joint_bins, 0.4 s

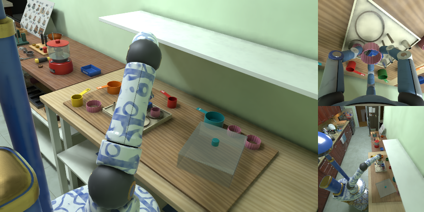R joints -25 39 22 74 -17 63 -40, 512 360 987, 10 7 -99, 1 100 7, 47, tips 0 -31 146, 27 16 146, -27 16 146. Torso joints 517. Base. Camera -216 -367 1585, 65 55 -52, 68 -73 6

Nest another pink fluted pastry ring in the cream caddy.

134 155 119 94 129 135 130 57 128 128 128 128 127 128 128 128 128 128 128 128 128
